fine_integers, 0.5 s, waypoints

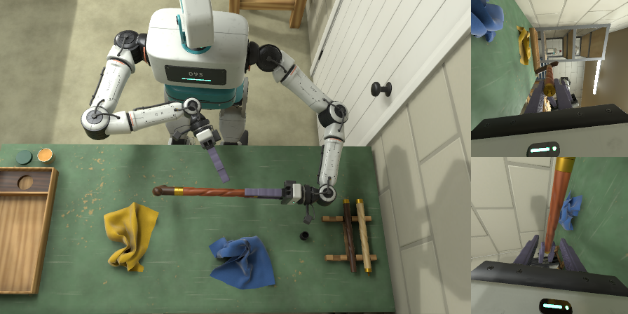R 471 124 200, 81 50 -31, -34 -2 -94, 56. L 511 203 182, 4 -100 0, 10 1 100, 26. Base. Camera 878 144 1413, -37 1 -93, -7 100 3
47057,12388,20015,-15981,10736,-5828,5605,51060,20284,18184,15632,1111,-424,2552,0,0,0

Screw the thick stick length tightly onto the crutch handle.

50991,15054,18593,-16070,10625,-5838,5605,51045,20263,18301,15444,1098,-428,1585,-2,0,1
